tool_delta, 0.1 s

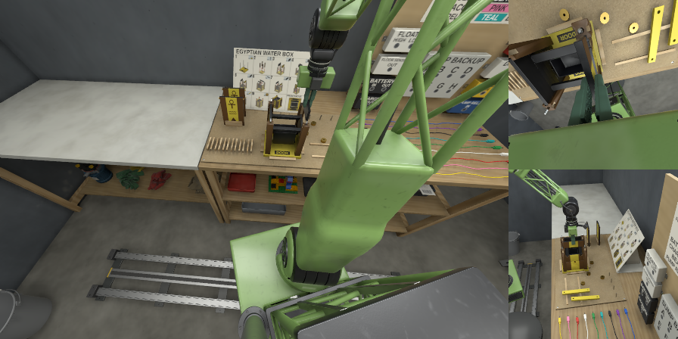R 203 389 588, 0 100 0, 100 0 -9, 8. Camera 599, 0 81 59, 100 0 0

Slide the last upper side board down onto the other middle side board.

R500499510500500500492
